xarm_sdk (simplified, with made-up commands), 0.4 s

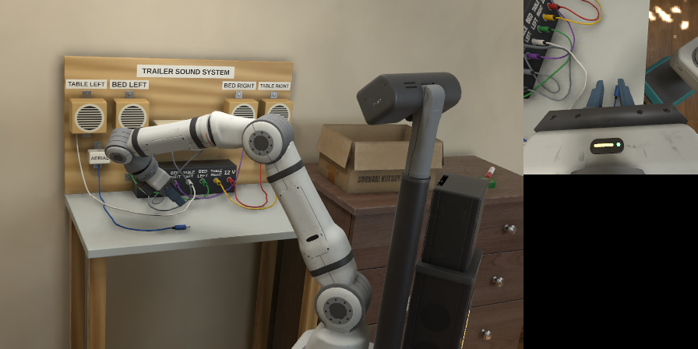R 559 -85 84, -34 -62 -71, -87 49 -1, 26. Base. Camera -257 1293 686, 37 -88 -31, -91 -41 9
arm.set_servo_cartesian([559.4, -85.2, 84.4, -179.4, -44.7, -119.7])
arm.set_gripper_position(200)
base.move(0.0, 0.0, 0.0)

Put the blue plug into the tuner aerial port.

arm.set_servo_cartesian([554.3, -77.0, 59.1, -179.9, -44.4, -131.9])
